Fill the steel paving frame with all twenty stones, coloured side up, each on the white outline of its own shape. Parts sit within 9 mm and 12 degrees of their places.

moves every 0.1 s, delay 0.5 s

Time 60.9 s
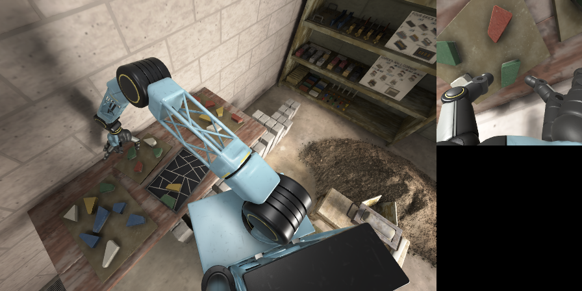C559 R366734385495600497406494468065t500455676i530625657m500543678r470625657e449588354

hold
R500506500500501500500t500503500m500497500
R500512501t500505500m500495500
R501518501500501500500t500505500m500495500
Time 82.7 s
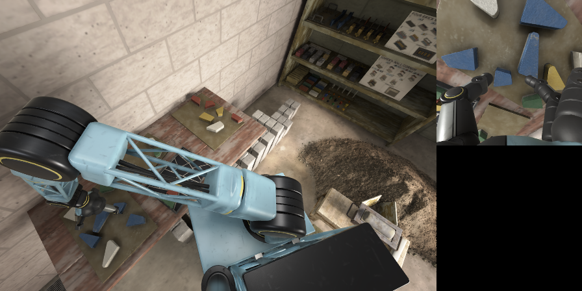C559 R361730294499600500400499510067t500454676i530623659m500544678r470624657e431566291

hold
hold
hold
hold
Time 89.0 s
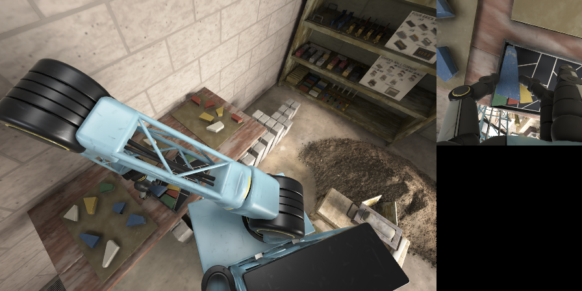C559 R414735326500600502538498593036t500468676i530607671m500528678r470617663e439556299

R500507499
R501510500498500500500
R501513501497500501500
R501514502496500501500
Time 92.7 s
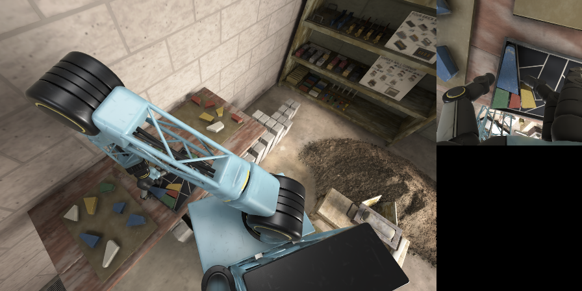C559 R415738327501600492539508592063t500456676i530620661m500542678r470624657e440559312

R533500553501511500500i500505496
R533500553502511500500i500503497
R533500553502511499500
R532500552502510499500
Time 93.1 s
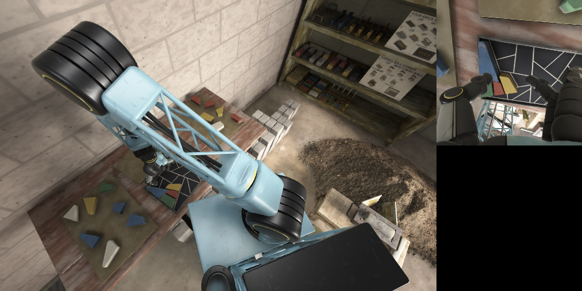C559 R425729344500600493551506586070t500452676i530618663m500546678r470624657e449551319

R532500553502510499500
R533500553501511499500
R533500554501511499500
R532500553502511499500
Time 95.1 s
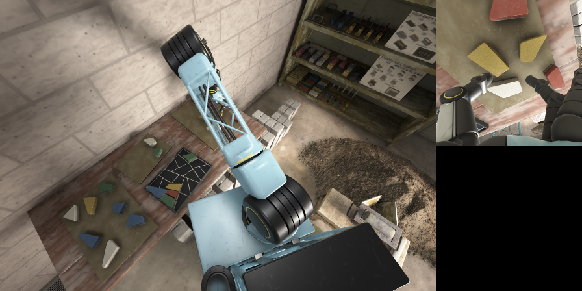C559 R493729457504600499597497523070t500452676i530625657m500546678r470624657e479581377

hold
hold
hold
hold
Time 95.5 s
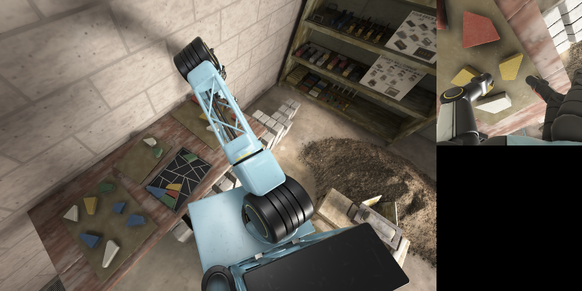C559 R502734472505600500599495511070t500452676i530625657m500546678r470624657e484592384

R500506500t500504500m500497500
R500512500t500505500m500495500
R500518500t500505500
R500519501t500505500m500495500
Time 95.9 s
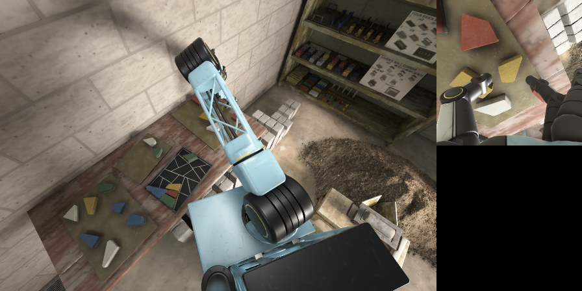C559 R502735472505600500599495511070t500452676i530625657m500546678r470624657e484593384

R500516500t500505500m500495500
R500511500t500505500m500495500
R500506500t500505500m500495500
Rt500505500m500495500
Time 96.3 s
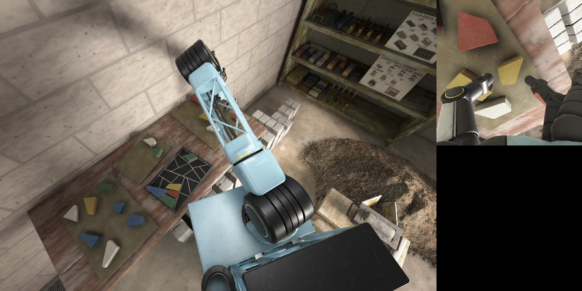C559 R502738472505600500599495511064t500455676i530625657m500543678r470624657e484595385

Rt500505500m500495500
Rt500505500m500495500
Rt500501500m500496500
R500500500t500502499
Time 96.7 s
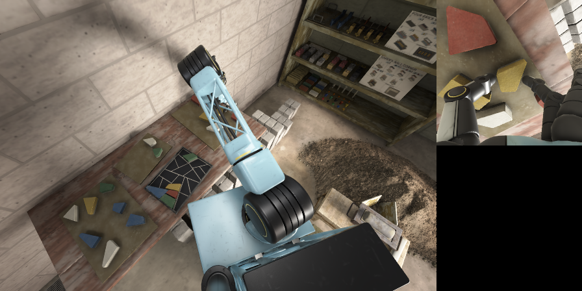C559 R502745473505600500599495511053t500460676i530625657m500537678r470624657e485600386

Rt500508498i500495504m500488497r500496504
Rt500514496i500493506m500480494r500493506
Rt500516496i500493506m500477493r500493506
Rt500517496i500492506m500477493r500492506
R500498500i500492506r500492506
R500491500i500492505r500492506
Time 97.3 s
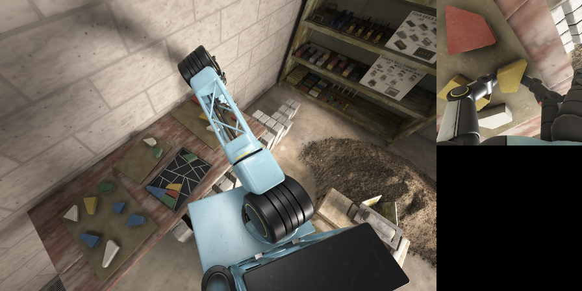C559 R502745473505600501599495511044t500464676i530625657m500532678r470624657e485600387

R500482500i500492505r500492505
R499472499501498500500i500492505m500476492r500492505
R498467495500496500500i500492505r500492505
R493472484500489500500i500492505r500492505e493470487
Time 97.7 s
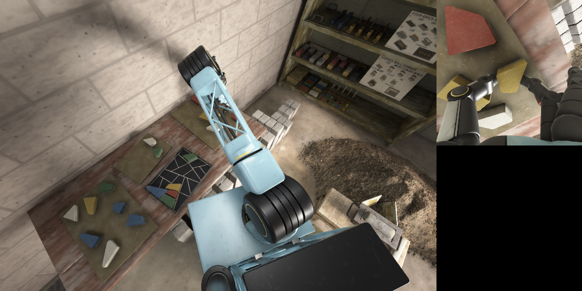C559 R502745473505600501599495511041t500466675i530618663m500530678r470618663e485600387

R488482472500481500500i500492504r500494503
R481491459499475499500
R477496451499472499500
R475499446499470500500i500497501r500498501
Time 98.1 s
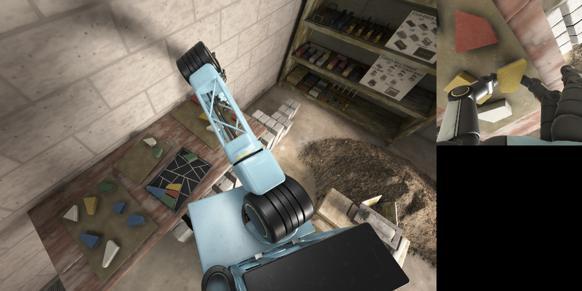C559 R502740473505600501599495512040t500467676i530608669m500531678r470608670e485595385

R475499445499470500500
R476499446499470500500
R475499446499470500500
R474499446499470500500
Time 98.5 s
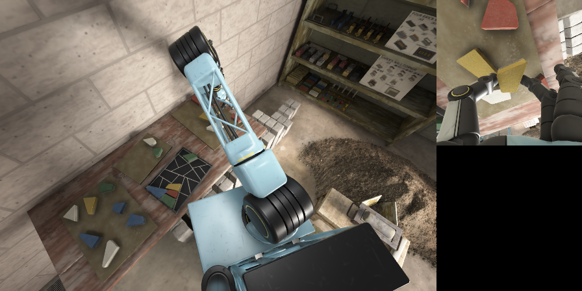C559 R497730461504600503593495537040t500467676i530597675m500531678r470598675e482580378

R475499445499470500500
R475499445499470500500
R475499446499471500500
R475499446499471500500
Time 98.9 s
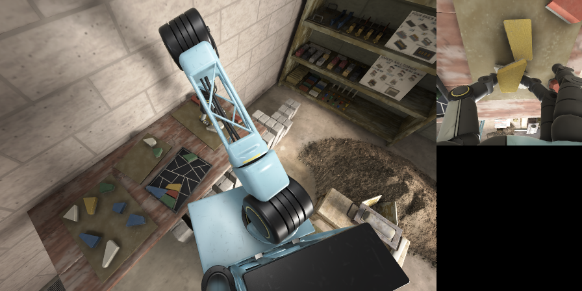C559 R486730438503600504567495574040t500467676i530594676m500531678r470597676e481566370

R475499446499470500500
R475498446499470500500
R476499446499470500500
R475499446499470500500
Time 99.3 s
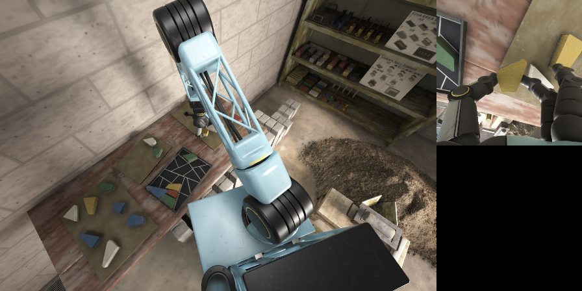C559 R476730414501600506527494596040t500467676i530594676m500531678r470597676e481556363

R475499446499471500500
R475500446499471500500
R475502447500470501500
R477505450500470501500
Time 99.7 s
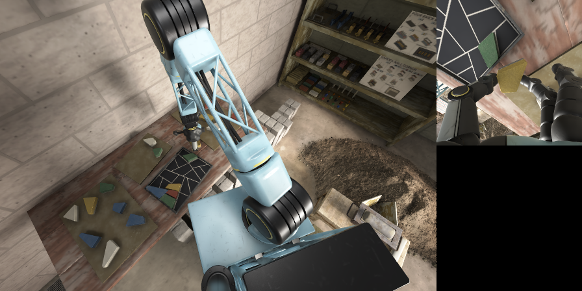C559 R465730391499600506482494598040t500467676i530594676m500531678r470597676e478551356

R480507454499472500500
R484508464499478500500
R489509474499484500500
R494507486500490500500
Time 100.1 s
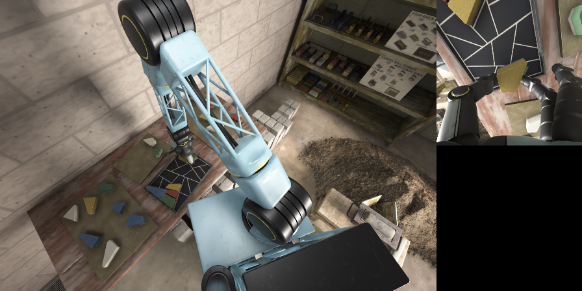C559 R455730370497600505445495584040t500467676i530594676m500531678r470597676e470548346

R497504495500496500500
R499501498
hold
hold
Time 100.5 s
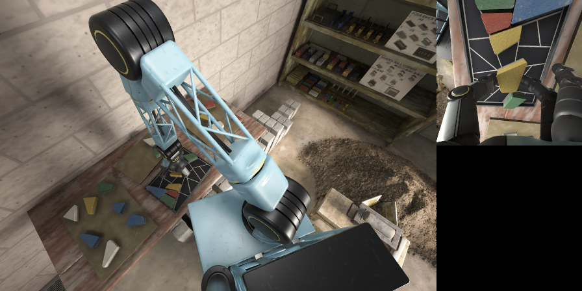C559 R445733348495600503414494550040t500467676i530594676m500531678r470597676e461550337

hold
hold
R501501500
R501503500
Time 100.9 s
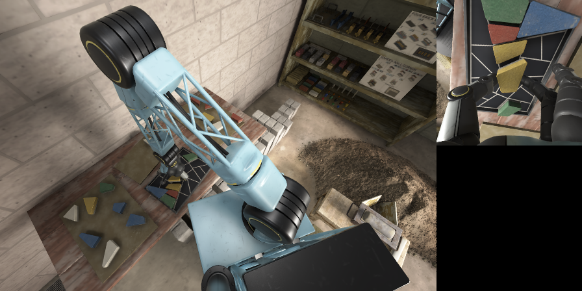C559 R443735344495600503409495542040t500467676i530594676m500531678r470597676e457552335

R500505500
R500508500
R500511499
R500513500
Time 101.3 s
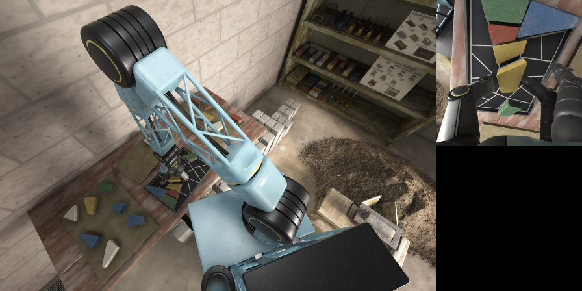C559 R443736344495600502409495542040t500467676i530594676m500531678r470597676e457552336

R501514500
R501513500501500501500
R500510500
R500507500
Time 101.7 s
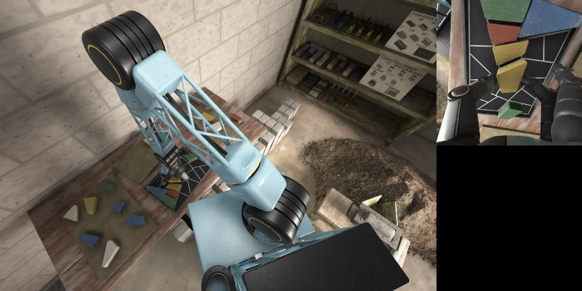C559 R443738344495600502409495542040t500467676i530594676m500531678r470597676e456554337

R500504500
R501502500
hold
hold
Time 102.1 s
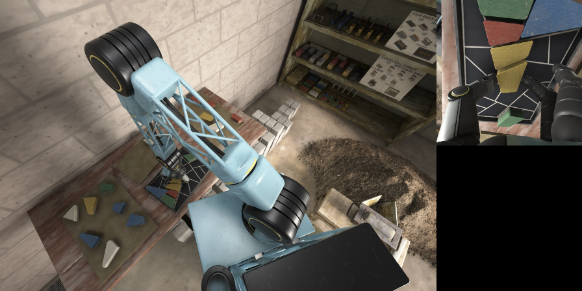C559 R444745343495600503409494542040t500467676i530594676m500531678r470597676e453560338

Rt500512497m500482494r500499500
R500500500t500504499m500494498
Rt500499500m500501500r500501500
Rr500501500
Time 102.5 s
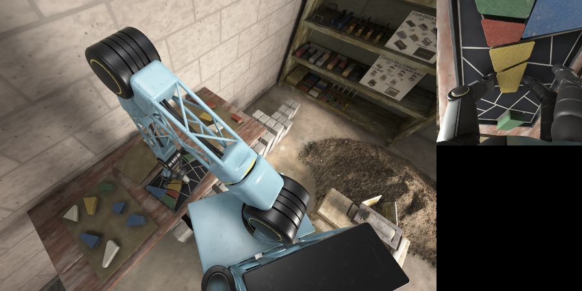C559 R443747344495600503409494542040t500467676i530594676m500531678r470597676e451563339

Rt500499500
Rt500499500m500500499
Rt500497500m500502500
Rt500495500m500504500
Rt500496500m500503500
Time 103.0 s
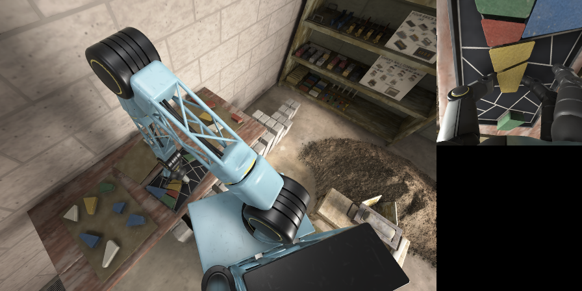C559 R443747344495600503409494542044t500466676i530594676m500533678r470597676e451563339

Rt500498500i500511494r500510494
Ri500520489r500516491
Ri500520488r500516490
Ri500518488r500514490
Ri500511491r500511492
Ri500507494r500510492
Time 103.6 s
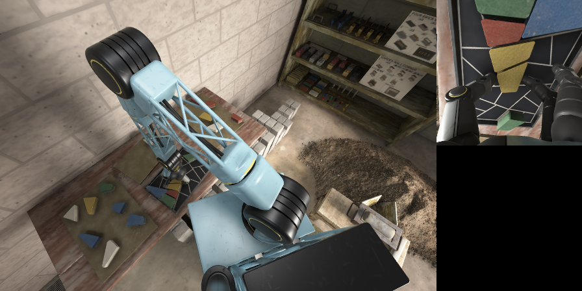C559 R443747344495600503409494542051t500461676i530594676m500536678r470597676e451563339

R501498500t500498500i500504497m500502500
R500489500t500495500m500505500
R499479500500501500500t500493500i500501499m500507500
R492468499500504499500m500505500r500501499
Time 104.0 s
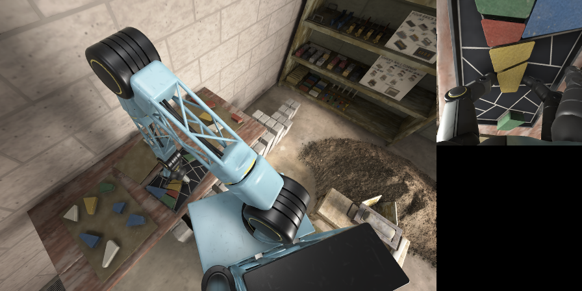C559 R443747344495600503409494542052t500461676i530614665m500537678r470613667e451563339

R482462498500507499500
R465468496500511500500
R452479494499515500500
R444491493499517499500
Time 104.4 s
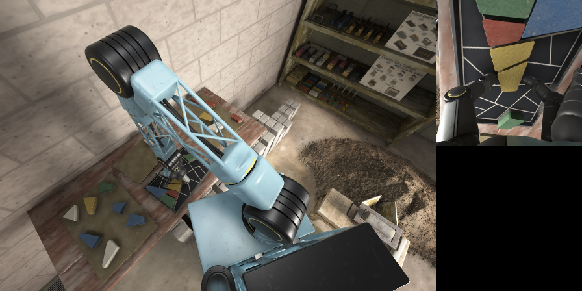C559 R444745344495600503409494542055t500460676i530625657m500538678r470624658e452561338

R440498492500517499500
R440500492500517500500
R440500492500517501500r500502498
R440500493501517501500
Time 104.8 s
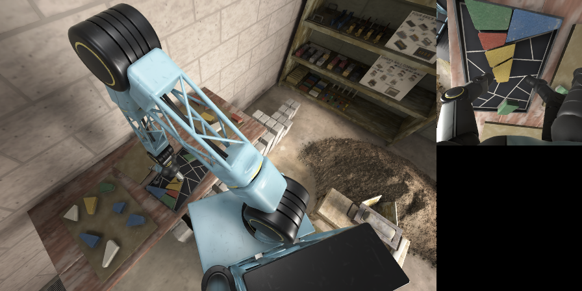C559 R435731343495600504414494551065t500454676i530624657m500543678r470623658e455549329

R440501492501516500500
R440500492500516500500
R440500493500517501500
R441501494500517501500
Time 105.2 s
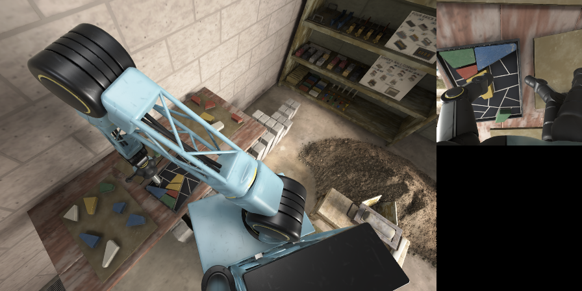C559 R411728339497600503430496572065t500454676i530624657m500543678r470623658e446552314

R441502492500517501500
R443505493501517501500
R448508494501516501500
R458510495500513501500
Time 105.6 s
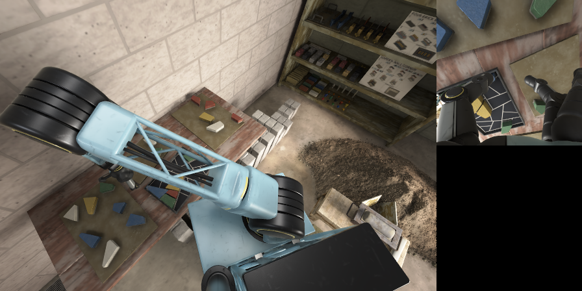C559 R384728336499600504451496587065t500454676i530624657m500543678r470623659e435561299

R469510496500510501500e489529493
R483508498500506501500e493519494
R492506499
R498503501500501502500
